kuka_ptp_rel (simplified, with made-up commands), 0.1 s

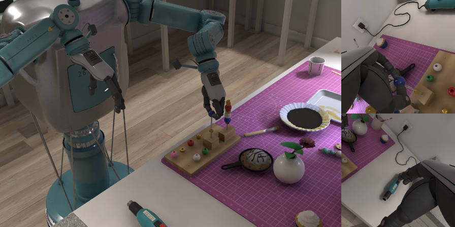R joints 113 48 -69 137 78 -103 84, 429 -164 279, 0 0 -100, 100 0 0, 96, tips 15 -12 123, 21 106 124, 4 106 125. L joints 85 38 -70 106 55 -73 42, 577 113 135, 0 -1 -100, -91 41 0, 6, tips 18 -31 106, 18 -61 108, 6 -44 64. Torso joints 200. Camera 1152 -681 828, -56 60 -57, 74 67 -4

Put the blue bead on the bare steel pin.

L: PTP_REL {A1 -1.17, A2 0.02, A3 -0.45, A4 -0.20, A5 -1.19, A6 1.02, A7 0.12}
L: GRIP(0.0)
